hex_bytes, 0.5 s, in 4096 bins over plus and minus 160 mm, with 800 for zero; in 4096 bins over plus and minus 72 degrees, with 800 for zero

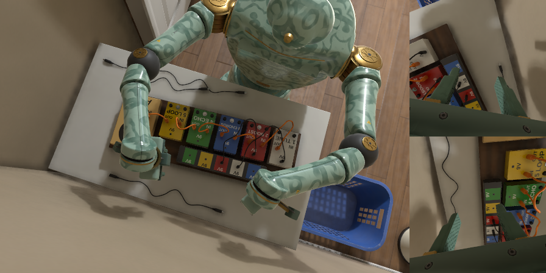R -126 879 77, 12 99 -1, 9 0 100, 58. L 160 876 -26, 10 99 -12, -77 0 -64, 58. Base. Camera 1944, 0 98 17, 100 0 0

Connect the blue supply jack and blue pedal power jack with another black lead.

BCF73473780D92C7E77879BAAC08037EFA0F823793800800800
